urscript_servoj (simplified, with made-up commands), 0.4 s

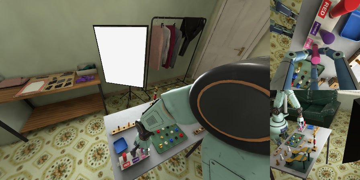R joints -17 9 135 -7 25 16, 291 95 81, 0 0 -100, 99 13 0, 18, tips 0 -16 145, 17 8 146, -15 5 145. Torso joints 194. Base. Camera 63 192 708, 79 -16 -59, -20 -98 0
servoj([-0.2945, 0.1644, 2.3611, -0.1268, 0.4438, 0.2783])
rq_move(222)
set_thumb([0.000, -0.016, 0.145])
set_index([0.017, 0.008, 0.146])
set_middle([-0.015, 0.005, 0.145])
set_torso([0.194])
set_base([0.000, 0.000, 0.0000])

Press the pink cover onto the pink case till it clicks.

servoj([-0.2943, 0.1658, 2.3627, -0.1275, 0.4396, 0.2790])
rq_move(179)
set_thumb([0.000, -0.029, 0.146])
set_index([0.025, 0.014, 0.146])
set_middle([-0.026, 0.014, 0.146])
